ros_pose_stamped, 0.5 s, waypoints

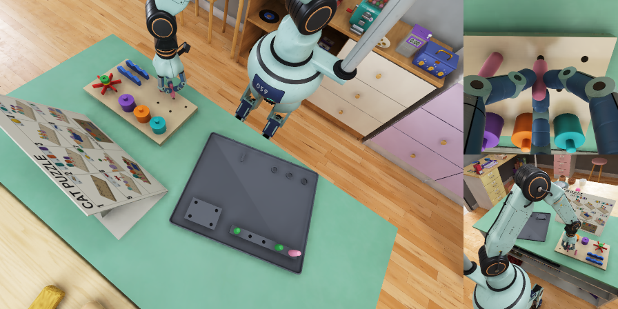R 341 -259 83, 0 -1 -100, 48 88 -1, 9, tips 0 -14 145, 10 6 144, -10 6 144. Base. Camera 697 154 688, -41 -13 -90, -57 81 14
pose: {position: {x: 0.3411, y: -0.2589, z: 0.0833}, orientation: {x: 0.250, y: 0.968, z: -0.004, w: 0.002}}
gripper: {position: 0.0087}
thumb: {thumb_x: 0.0000, thumb_y: -0.0138, thumb_z: 0.1447}
index: {index_x: 0.0099, index_y: 0.0056, index_z: 0.1439}
middle: {middle_x: -0.0103, middle_y: 0.0060, middle_z: 0.1438}
base: {forward: 0.0000, left: 0.0000, turn_left: 0.000}

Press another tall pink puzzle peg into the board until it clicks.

pose: {position: {x: 0.3411, y: -0.2584, z: 0.0717}, orientation: {x: 0.250, y: 0.968, z: -0.013, w: 0.001}}
gripper: {position: 0.0000}
thumb: {thumb_x: 0.0000, thumb_y: 0.0023, thumb_z: 0.1361}
index: {index_x: -0.0097, index_y: -0.0059, index_z: 0.1298}
middle: {middle_x: 0.0090, middle_y: -0.0055, middle_z: 0.1298}
